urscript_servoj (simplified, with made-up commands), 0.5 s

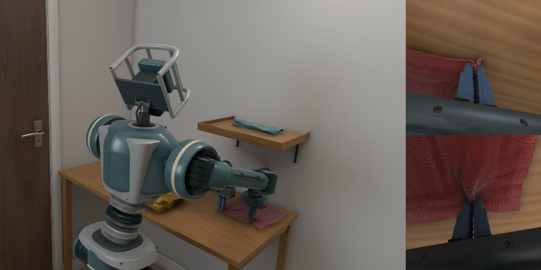R joints 74 17 -96 53 -95 73 32, 576 -135 22, -1 2 -100, 10 -100 -2, 4. L joints 74 2 -97 47 82 -75 -127, 555 24 21, 0 1 -100, -9 100 1, 4. Torso joints 409. Base. Camera -679 -835 754, 75 62 -24, 65 -76 8
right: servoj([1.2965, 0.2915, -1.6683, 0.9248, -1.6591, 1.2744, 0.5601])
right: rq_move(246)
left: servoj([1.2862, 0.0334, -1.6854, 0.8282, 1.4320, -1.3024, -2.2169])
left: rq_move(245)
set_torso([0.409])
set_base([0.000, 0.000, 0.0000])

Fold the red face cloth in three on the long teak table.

right: servoj([1.3095, 0.4200, -1.7013, 1.2462, -1.7069, 1.2793, 0.6423])
right: rq_move(255)
left: servoj([1.3040, 0.2038, -1.7358, 1.2724, 1.3737, -1.3098, -1.8043])
left: rq_move(255)
set_base([0.000, 0.000, -0.0002])
